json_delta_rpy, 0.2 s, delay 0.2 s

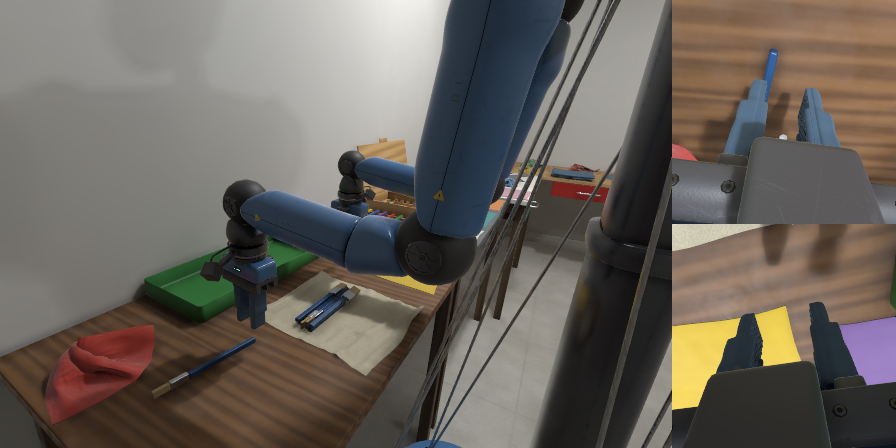R 459 -175 87, 1 0 -100, 100 0 1, 40. L 429 224 73, 0 0 -100, -100 7 0, 28. Base. Camera -2 626 456, 50 -80 -32, -84 -54 4

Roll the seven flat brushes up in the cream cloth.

{"left": {"position": {"x": 7.5, "y": 26.7, "z": -9.4}, "rotation": {"roll": -0.2, "pitch": 0.1, "yaw": -0.7}}}
